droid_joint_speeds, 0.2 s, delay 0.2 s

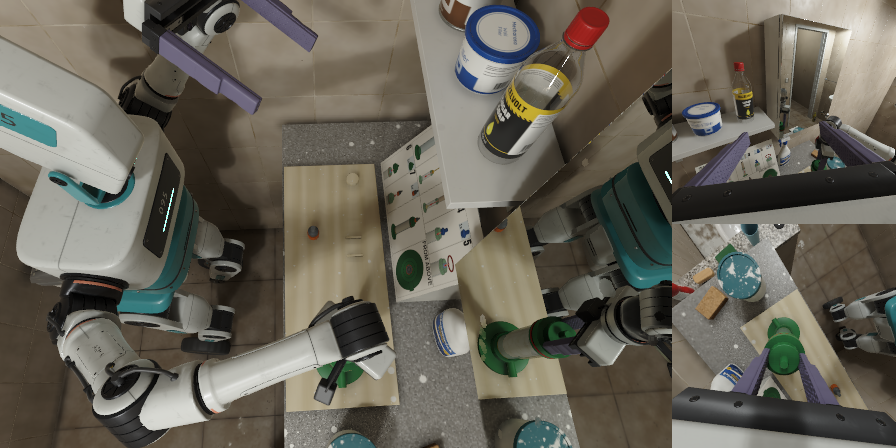R joints 135 25 -128 59 -49 99 148, 538 -259 276, 0 0 -100, -82 57 0, 53. L joints 137 16 -47 76 75 -98 -129, 421 28 669, 85 -43 -32, -38 -90 19, 128. Torso joints 367. Base. Camera 497 -325 1048, 1 38 -93, 100 6 3

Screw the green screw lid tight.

[0.00, 0.00, 0.00, 0.00, 0.00, -0.01, 0.07, 0.66, 0.00, 0.00, 0.00, 0.00, 0.00, 0.00, 0.00, 0.00, 0.000, 0.000, 0.000, 0.00]
